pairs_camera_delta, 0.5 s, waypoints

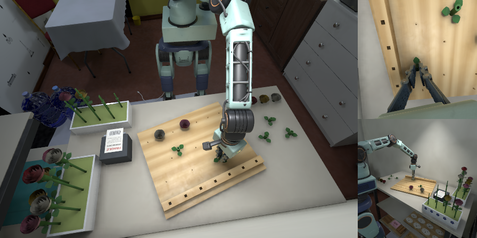R 177 154 694, 5 53 85, -54 -70 47, 13. Base. Camera 1524, -5 -53 -85

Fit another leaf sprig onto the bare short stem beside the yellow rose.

position x=-138 y=-143 z=+3 rotation rx=+0.0 ry=-2.1 rz=-3.0 grip=-1 | base forward=+0 left=+0 turn_left=+0.0
